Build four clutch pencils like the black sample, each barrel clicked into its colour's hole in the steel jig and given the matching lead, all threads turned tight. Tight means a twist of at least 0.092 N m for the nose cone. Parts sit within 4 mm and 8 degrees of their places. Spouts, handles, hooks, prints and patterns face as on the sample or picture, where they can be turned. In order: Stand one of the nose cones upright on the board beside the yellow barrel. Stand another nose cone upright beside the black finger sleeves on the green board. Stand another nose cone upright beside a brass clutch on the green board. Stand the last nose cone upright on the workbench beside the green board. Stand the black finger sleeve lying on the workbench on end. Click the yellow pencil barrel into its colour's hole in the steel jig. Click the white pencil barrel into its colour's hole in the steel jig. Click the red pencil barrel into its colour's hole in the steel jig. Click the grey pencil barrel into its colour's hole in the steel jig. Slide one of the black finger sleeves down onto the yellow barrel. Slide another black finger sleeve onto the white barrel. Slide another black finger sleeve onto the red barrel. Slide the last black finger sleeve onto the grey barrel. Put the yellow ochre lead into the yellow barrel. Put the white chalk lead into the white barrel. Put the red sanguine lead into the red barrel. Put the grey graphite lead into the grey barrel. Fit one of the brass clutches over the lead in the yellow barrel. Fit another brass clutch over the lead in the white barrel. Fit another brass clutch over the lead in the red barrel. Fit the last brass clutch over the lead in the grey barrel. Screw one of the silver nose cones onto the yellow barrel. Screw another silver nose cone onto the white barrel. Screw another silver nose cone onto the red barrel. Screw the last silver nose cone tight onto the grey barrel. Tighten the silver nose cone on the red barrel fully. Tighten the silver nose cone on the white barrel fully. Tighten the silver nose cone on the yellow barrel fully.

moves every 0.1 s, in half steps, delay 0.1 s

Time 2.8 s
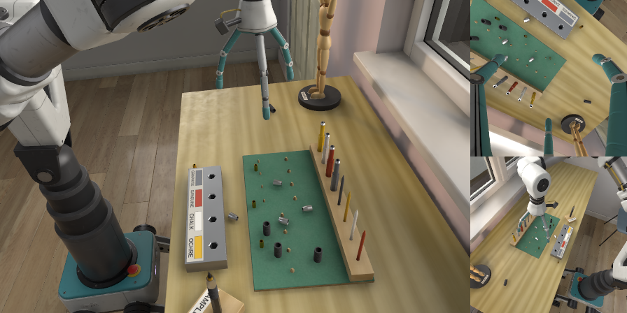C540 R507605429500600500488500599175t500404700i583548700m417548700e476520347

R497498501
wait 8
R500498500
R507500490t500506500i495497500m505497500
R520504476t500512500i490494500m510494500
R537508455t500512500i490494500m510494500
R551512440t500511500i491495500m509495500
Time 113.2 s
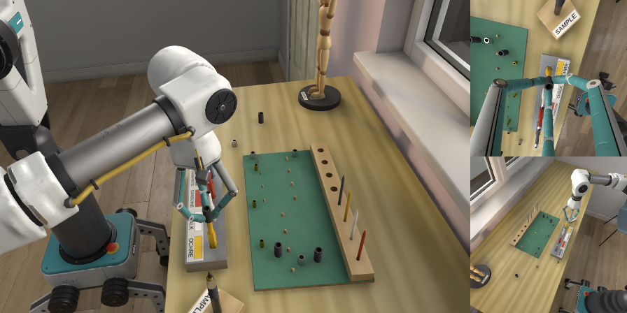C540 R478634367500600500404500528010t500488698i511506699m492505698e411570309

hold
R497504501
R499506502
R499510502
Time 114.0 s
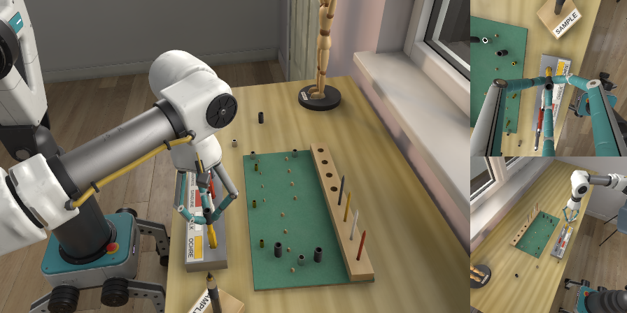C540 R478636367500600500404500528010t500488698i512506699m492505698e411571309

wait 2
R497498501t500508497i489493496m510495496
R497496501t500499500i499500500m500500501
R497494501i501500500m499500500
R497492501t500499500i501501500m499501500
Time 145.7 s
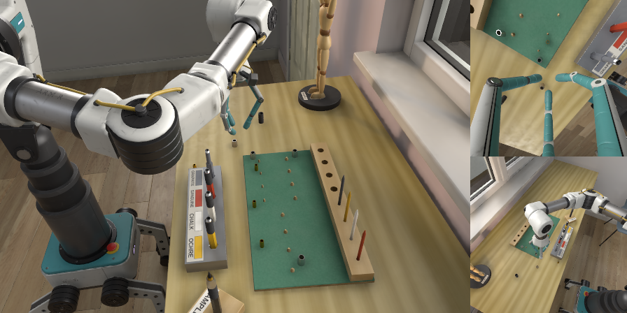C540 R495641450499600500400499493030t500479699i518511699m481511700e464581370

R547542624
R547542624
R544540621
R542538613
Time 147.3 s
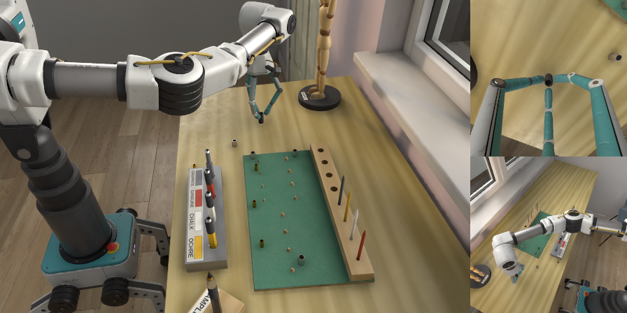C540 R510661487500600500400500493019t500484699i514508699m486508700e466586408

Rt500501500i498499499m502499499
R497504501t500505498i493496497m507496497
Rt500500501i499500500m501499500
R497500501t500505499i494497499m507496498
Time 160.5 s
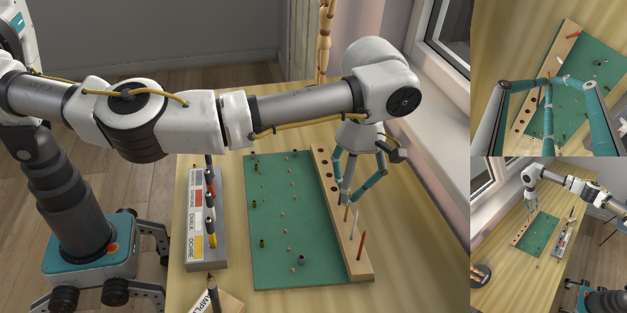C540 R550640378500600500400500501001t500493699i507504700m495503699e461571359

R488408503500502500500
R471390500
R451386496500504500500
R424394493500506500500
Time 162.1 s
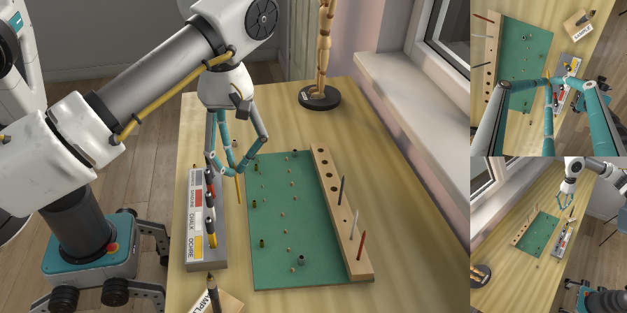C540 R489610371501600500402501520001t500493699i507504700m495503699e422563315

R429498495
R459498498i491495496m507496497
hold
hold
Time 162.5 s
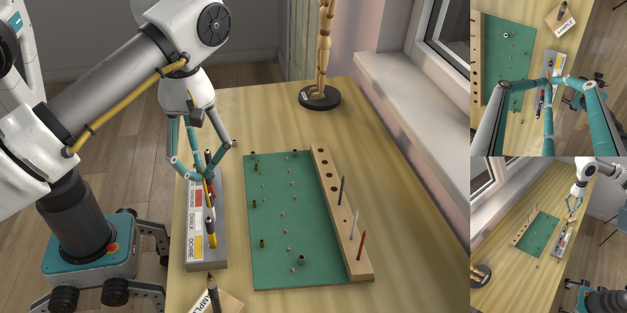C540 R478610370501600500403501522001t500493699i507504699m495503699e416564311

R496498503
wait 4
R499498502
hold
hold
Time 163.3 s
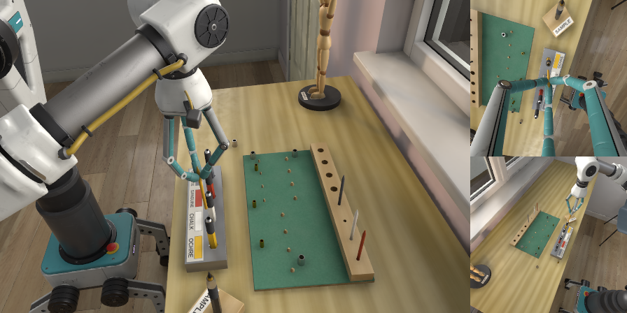C540 R477610370500600500403500522001t500493699i507504699m494503699e416564311

R501498494
R500500487
R501504480
R500506482
R501510489
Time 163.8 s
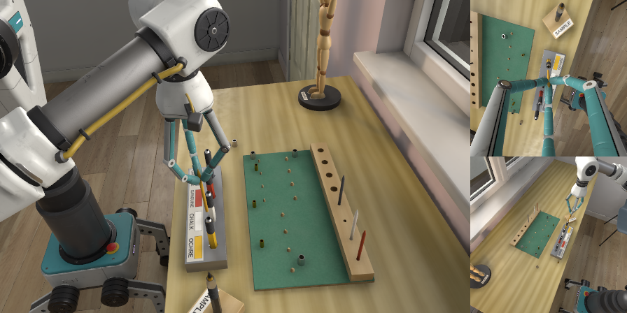C540 R478611367500600500403500522001t500493699i507504699m494503699e414564310

R499512497
R499514502
R497514501
R497510501
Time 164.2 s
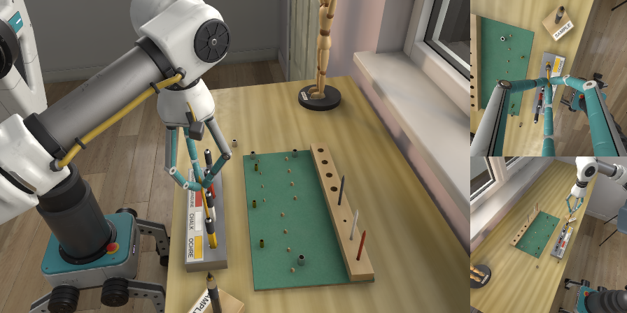C540 R478613366500600500403500522001t500493699i507504699m494503699e414564310

hold
hold
hold
R498516504
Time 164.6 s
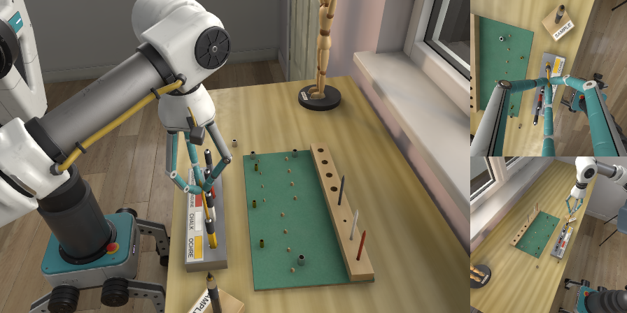C540 R478614366500600500403500522001t500493699i507504699m494503699e413565310

R498536504
R499564506
R499582506
R499584506
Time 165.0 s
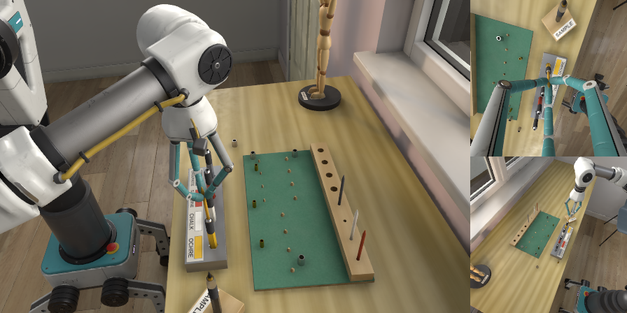C540 R478623367500600500403500522001t500493699i507504699m494503699e412566310

R498572504
R498550504
R498532504
R496518503
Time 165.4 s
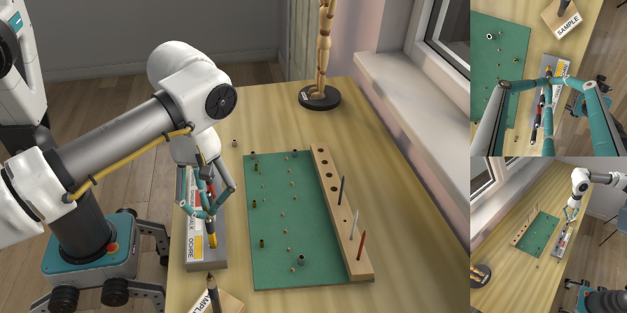C540 R478634367500600500403500522001t500493699i507504699m494503699e411569309

hold
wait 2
R499500502t500504499i493496497m506498498
Rt500501499i498499499m502499499
R499498502t500499500i501500500m499500500
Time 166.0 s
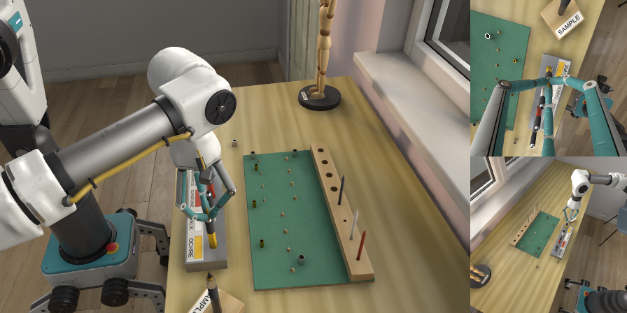C540 R478634367500600500403500522002t500492699i508504699m494504699e411569309

Rt500499500i501501500m499500500
Rt500498500i501501500m498501500
Rt500497500i502501500m498501500
Rt500494500i505503500m494503500
Rt500493500i506503500m493504500
hold
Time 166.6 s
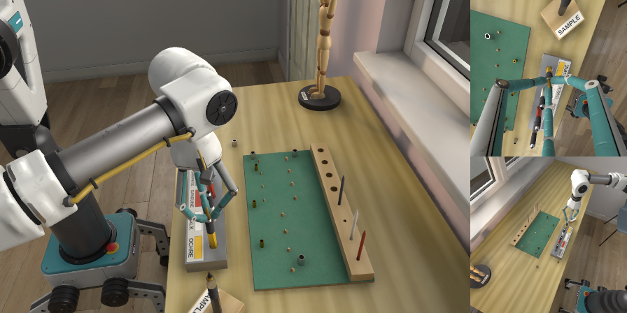C540 R479635367500600500403500522012t500487699i512506699m490506699e411569309

hold
Ri501501500
hold
R497492501t500498500i501501500m499501500
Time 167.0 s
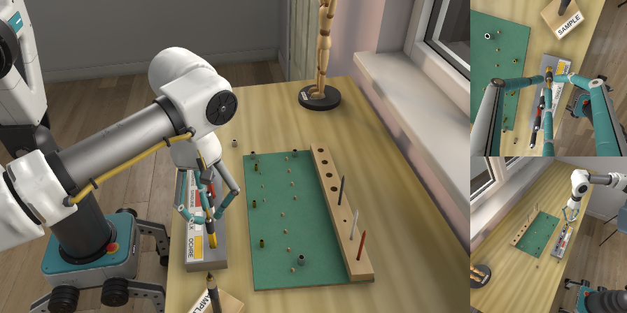C540 R478634367500600500403500522021t500483699i515509699m485508699e411569309

R497478501
R499458502
R508432502e513482506
R525414503
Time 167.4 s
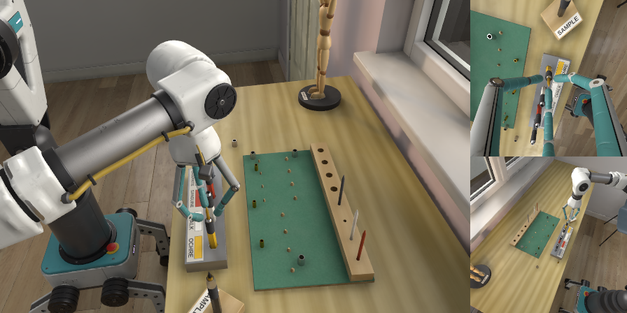C540 R479629367500600500403500522024t500481699i516509699m484509699e412568309

R561422502
R594444503500502500500
R621474502
R631496500
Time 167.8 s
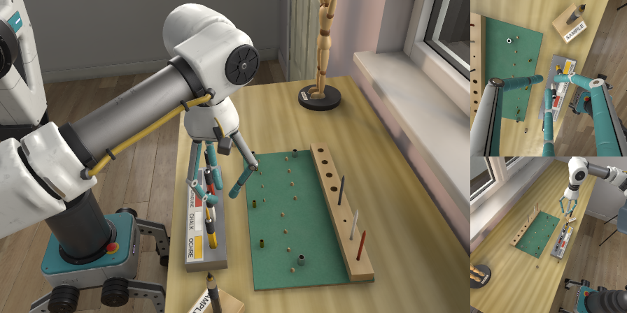C540 R492619367499600500403499523024t500481699i516509699m484509699e423566315

R633512499
R633522499e584502565
R633530499e584502571
R632534501499502497500e586504581
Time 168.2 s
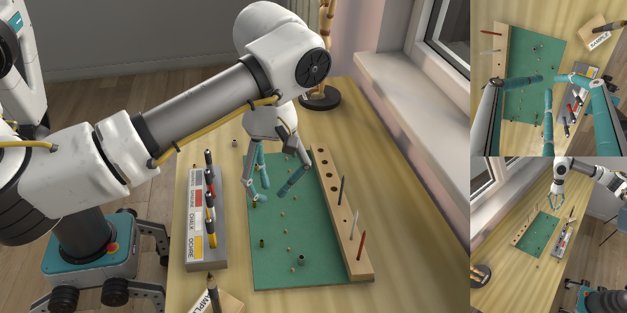C540 R514622367499600501403499523024t500481699i516509699m484509699e437566326

R632534501e584502589
R631534500
R624532499
R614530499
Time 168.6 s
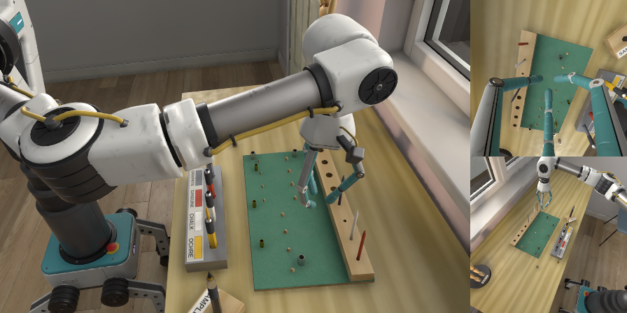C540 R536628367498600501403498524024t500481699i516509699m484509699e451566342

R590524501
R566516501
R538508500497502496500
hold
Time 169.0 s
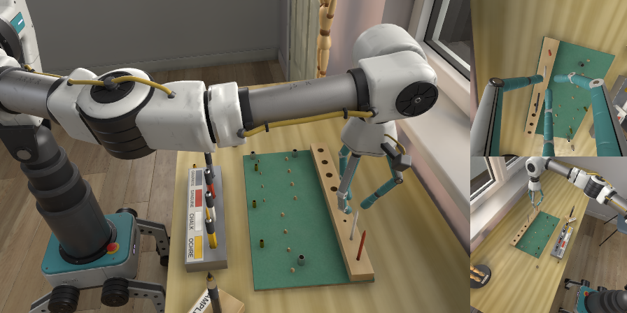C540 R550632366499600501403499524024t500481699i516509699m484509699e460565357

hold
R497498501
hold
hold
R495516502t500504500i496498500m504498500
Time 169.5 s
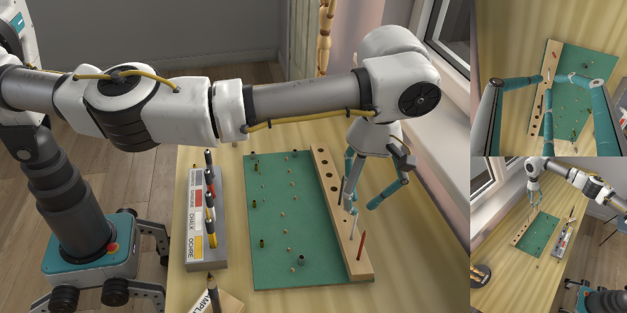C540 R551632366500600500403500525024t500481699i516509699m484509699e461565358

R495532502
R496546503m504498500
R496544503t500504500i496498500m504498500
R496532503i496498500m504498500
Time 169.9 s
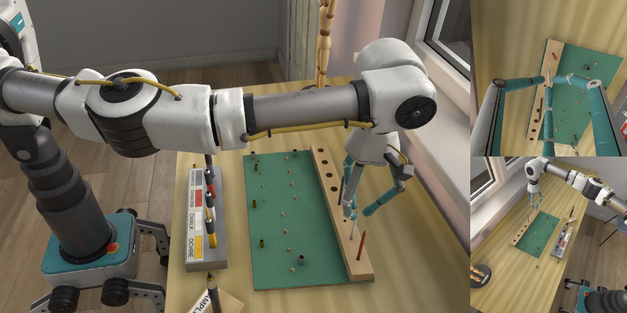C540 R551639366500600500403500525014t500486699i512507699m489507699e461568358

Rt500504500i496498500m504498500
Rt500504500i496498500m504497500
Rt500504500i496498500m504497500
Rt500504500i496498500m504497500
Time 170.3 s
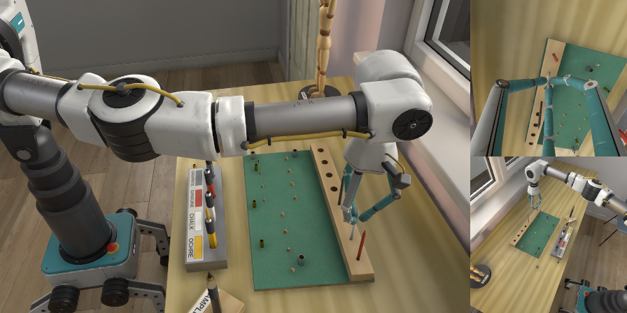C540 R551641366500600500403500525004t500491699i507504699m493504700e461569358

Rt500499500i499499500m501499500
Rt500504498i494496497m506497497
Rt500506498i491495496m509495496
Rt500507498i492496496
Ri492496497
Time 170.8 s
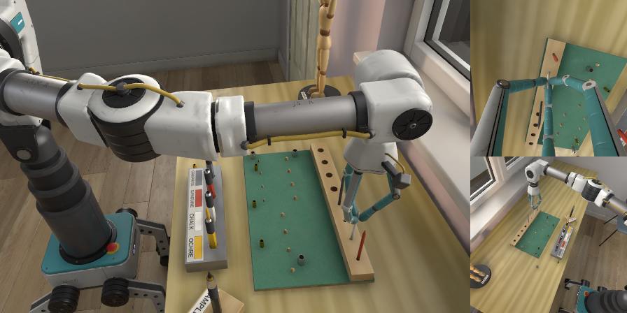C540 R551641366500600500403500525002t500492699i506503699m494503699e461569358

hold
hold
R494496504
hold
hold
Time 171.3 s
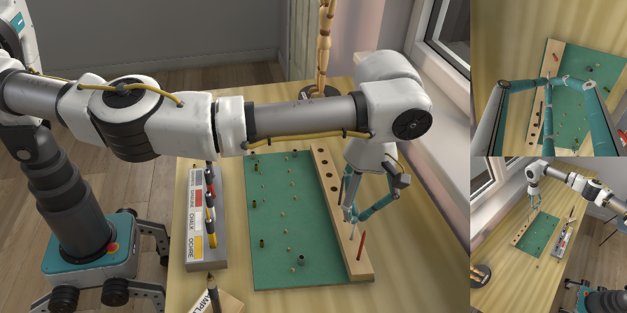C540 R550641366500600500403500525002t500492699i506504699m494503699e460569358

R495496502
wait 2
R495480502
R495460502
R491430505
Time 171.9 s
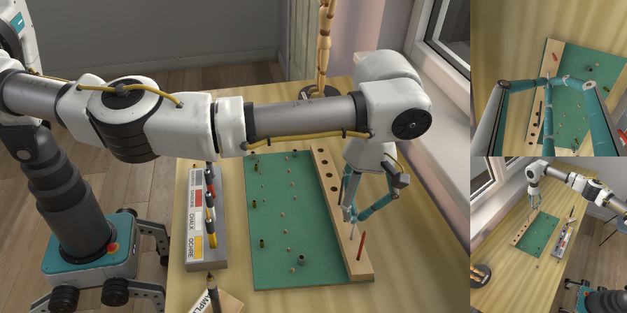C540 R550640366500600500403500525002t500492699i506504699m494503699e460568357

R481408507
R458398513
R433398519
R406412526
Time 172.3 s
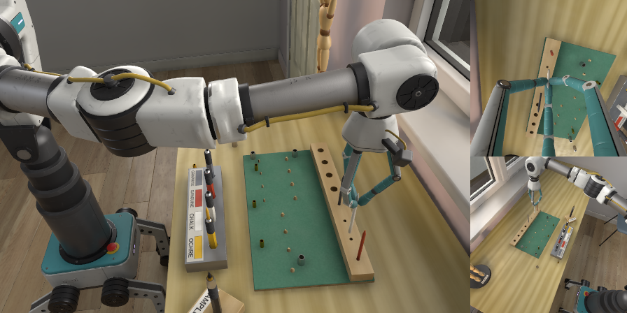C540 R547626367500600500403500525002t500492699i506504699m494503699e457563351

R390428532
R377448535
R372462536
R367474537
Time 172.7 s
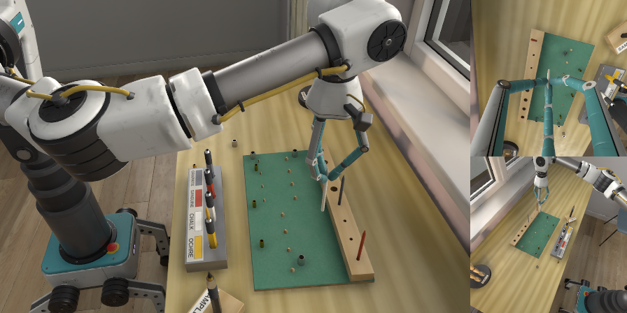C540 R530615372501600500403501525002t500492699i506504699m494503699e447562336

R367482538
R366486540
R366488540
R366488540
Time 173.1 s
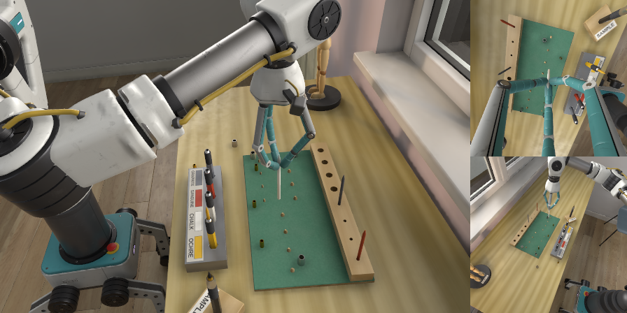C540 R508612378501600499403501525002t500492699i506504699m494503699e437563326

R368490539
R375492538
R386492534
R409492528
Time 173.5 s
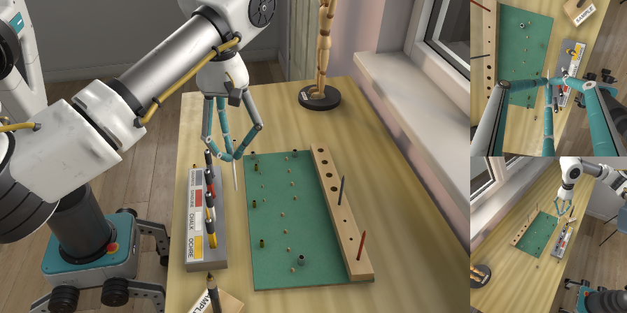C540 R487611384501600500403501525001t500492699i506504699m494503699e430564320

R432494521
R460496514
R479496508
hold
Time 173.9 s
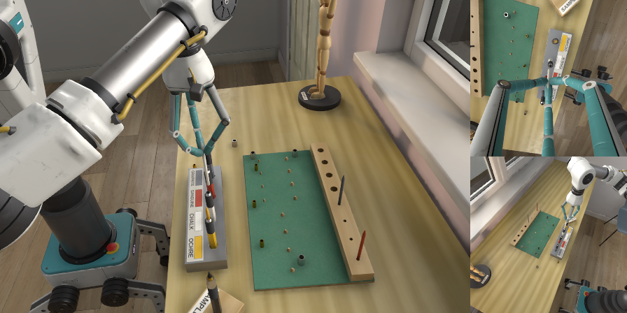C540 R477610387501600500403501525001t500492699i506504699m494503699e428564318

hold
hold
R499498502
hold
hold
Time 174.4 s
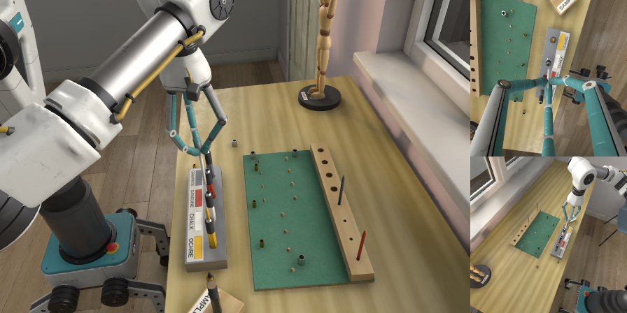C540 R476610387500600500403500525001t500492699i506504699m494503699e428564318

R501498503
hold
hold
R499498502
hold
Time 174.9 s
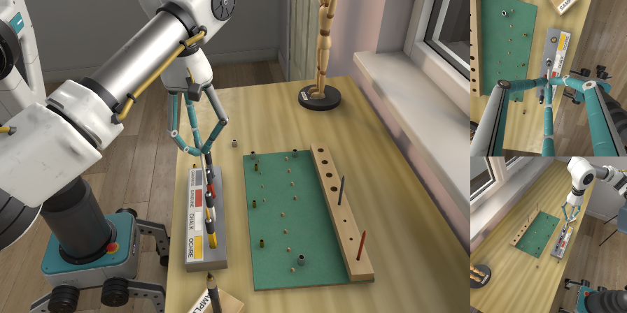C540 R477610387500600500403500525001t500492699i506504699m494503699e428564318

hold
R498500495
R499502488
R500504487
R500506487500498500500
R499510493e486500491
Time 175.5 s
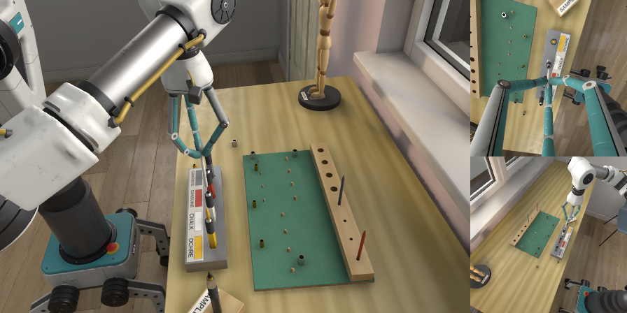C540 R477611385500600500403500525001t500492699i506504699m494503699e426565317

R497512496e486498491
R497514501
R497514501
R499510502
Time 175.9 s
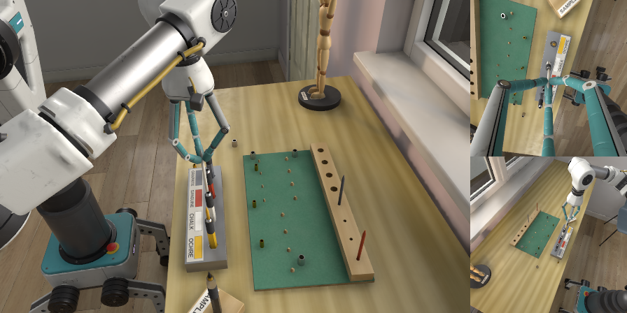C540 R477613384500600500403500524001t500492699i506504699m494503699e425564317

hold
hold
hold
R496516503
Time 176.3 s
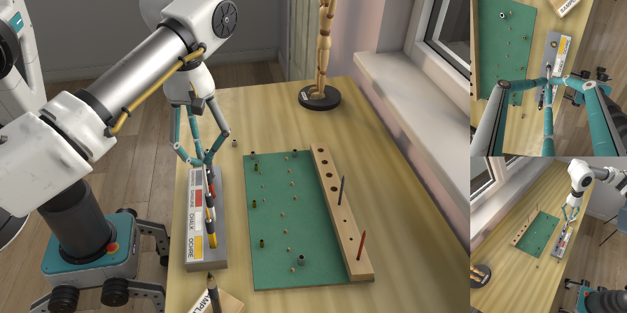C540 R477615384500600500403500524001t500492699i506504699m494503699e425565316

R496536503
R497564501
R497582501
R497584501
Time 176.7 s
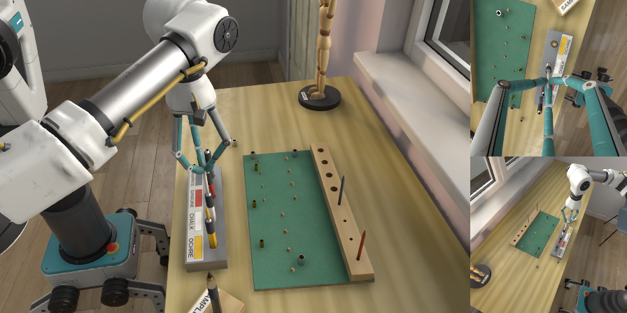C540 R477623384500600500403500524001t500492699i506504699m494503699e424567316

R497572501
R497550501
R497532501
R496518503
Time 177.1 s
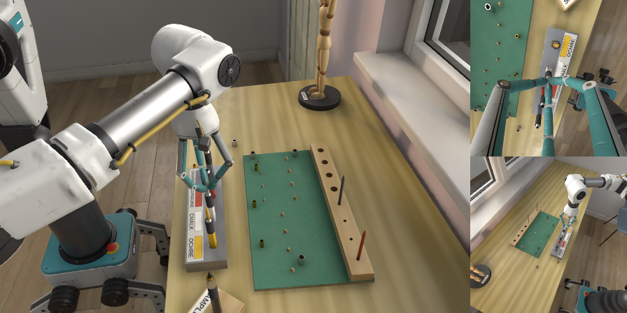C540 R477634384500600500403500524001t500492699i506504699m494503699e423570315

R496506503
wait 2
Rt500504499i494497498m506496498
R499498502t500501499i498499499m502499499
R499496502t500499500i501500500m499500500
R499494502
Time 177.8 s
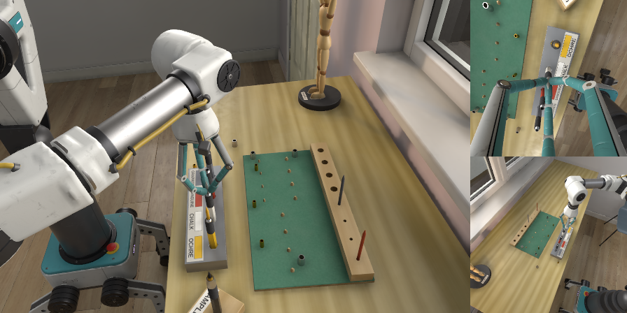C540 R477634384500600500403500524003t500491699i507504699m494503699e422570315

R497480501t500499500i501500500m499500500
R499460502t500499500i501501500m499501500
R505434498t500495500i504503500m495503500
R519416493t500491500i508505500m492505500
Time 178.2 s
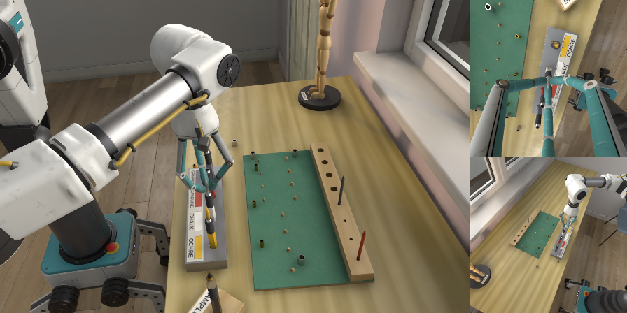C540 R477630384500600500403500524007t500489699i509505699m492505699e423569315

R549422481500502500500t500493500
R581440470e529480518
R606468460m498501500
R617488454498502499500
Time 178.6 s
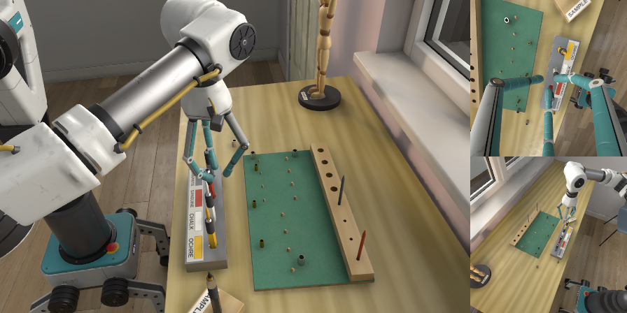C540 R489619380499600501403499525023t500482699i516509699m485509700e428566318

R621504451
R621514451499502497500
R619522450499502497500
R619526450
